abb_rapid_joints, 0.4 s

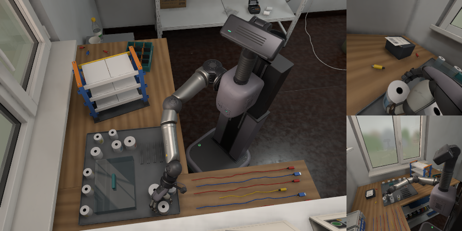R joints 87 0 77 59 -124 -49 99, 635 165 62, 10 43 -90, 97 -22 0, 61, tips 13 3 105, 20 76 106, 5 76 105, -8 34 55. Torso joints 703. Base. Camera 753 392 1207, -34 -43 -84, -79 62 0
MoveAbsJ [87.2,-0.1,77.3,59.2,-124.2,-48.8,99.2], vmax, fine, tool0;
g_MoveTo 60.9;
Set_thumb [12.8,2.5,104.5];
Set_index [19.6,76.4,105.6];
Set_middle [5.4,75.7,105.4];
Set_ring [-8.4,33.9,55.1];
Set_torso [703.2];
Set_base [0.0,0.0,0.0];

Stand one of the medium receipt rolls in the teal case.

MoveAbsJ [87.0,0.0,77.0,59.6,-124.6,-48.5,99.7], vmax, fine, tool0;
g_MoveTo 61.2;
Set_thumb [13.1,2.4,104.4];
Set_index [19.6,76.5,105.6];
Set_middle [5.4,75.9,105.4];
Set_ring [-8.4,33.9,54.9];
Set_base [-0.1,-0.1,0.0];
